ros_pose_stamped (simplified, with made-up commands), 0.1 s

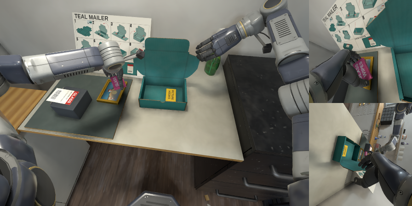R 670 -125 1118, 51 49 -70, -78 61 -14, 40, tips 15 20 124, 21 75 125, 4 75 125, -13 75 122, -27 76 109. L 577 241 1008, 1 1 -100, -86 -52 -2, 73, tips 15 -1 125, 21 -89 125, 4 -90 125, -13 -90 122, -27 -89 109. Base. Head 8 52. Camera 110 11 1473, 61 9 -79, 14 -99 0
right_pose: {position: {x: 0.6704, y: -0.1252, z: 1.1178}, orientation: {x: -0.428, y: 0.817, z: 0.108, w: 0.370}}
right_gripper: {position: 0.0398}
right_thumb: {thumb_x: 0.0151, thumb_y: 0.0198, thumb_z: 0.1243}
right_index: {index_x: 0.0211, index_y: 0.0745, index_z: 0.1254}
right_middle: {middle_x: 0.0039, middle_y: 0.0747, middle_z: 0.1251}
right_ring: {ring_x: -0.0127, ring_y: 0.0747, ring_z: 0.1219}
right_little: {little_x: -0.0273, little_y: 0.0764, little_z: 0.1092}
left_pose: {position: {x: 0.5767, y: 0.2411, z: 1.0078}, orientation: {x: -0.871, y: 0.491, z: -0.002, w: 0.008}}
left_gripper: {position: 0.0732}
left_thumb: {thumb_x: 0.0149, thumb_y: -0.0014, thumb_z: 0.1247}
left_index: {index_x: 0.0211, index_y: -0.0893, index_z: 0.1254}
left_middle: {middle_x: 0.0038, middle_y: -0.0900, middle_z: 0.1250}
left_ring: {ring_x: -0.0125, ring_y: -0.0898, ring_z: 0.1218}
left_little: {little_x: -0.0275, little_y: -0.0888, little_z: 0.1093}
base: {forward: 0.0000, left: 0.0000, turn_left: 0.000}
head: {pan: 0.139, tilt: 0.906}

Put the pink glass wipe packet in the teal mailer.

right_pose: {position: {x: 0.6704, y: -0.1252, z: 1.1178}, orientation: {x: -0.429, y: 0.817, z: 0.107, w: 0.370}}
right_gripper: {position: 0.0403}
right_thumb: {thumb_x: 0.0152, thumb_y: 0.0196, thumb_z: 0.1243}
right_middle: {middle_x: 0.0040, middle_y: 0.0753, middle_z: 0.1257}
right_ring: {ring_x: -0.0127, ring_y: 0.0748, ring_z: 0.1218}
right_little: {little_x: -0.0274, little_y: 0.0766, little_z: 0.1092}
left_pose: {position: {x: 0.5781, y: 0.1874, z: 1.0082}, orientation: {x: -0.831, y: 0.557, z: -0.004, w: 0.005}}
left_gripper: {position: 0.0582}
left_thumb: {thumb_x: 0.0149, thumb_y: -0.0337, thumb_z: 0.1226}
left_index: {index_x: 0.0202, index_y: -0.0710, index_z: 0.1246}
left_middle: {middle_x: 0.0039, middle_y: -0.0819, middle_z: 0.1243}
left_ring: {ring_x: -0.0119, ring_y: -0.0839, ring_z: 0.1218}
left_little: {little_x: -0.0276, little_y: -0.0895, little_z: 0.1094}
base: {forward: 0.0002, left: 0.0000, turn_left: 0.000}
head: {pan: 0.137, tilt: 0.906}
